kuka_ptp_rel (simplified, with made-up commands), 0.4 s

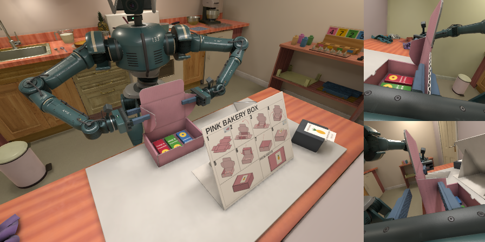R joints 68 53 -93 98 -3 56 -112, 401 -67 1000, -20 98 0, 98 20 0, 55. L joints 81 75 -119 122 23 37 -145, 352 124 990, 21 -98 -1, -98 -21 0, 2. Torso joints 398. Base. Camera 1025 -98 1426, -75 24 -61, 31 95 -1

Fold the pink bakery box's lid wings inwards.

R: PTP_REL {A1 -0.20, A2 -0.22, A3 0.10, A4 0.41, A5 -0.11, A6 -0.64, A7 -0.01}
L: GRIP(3.7)
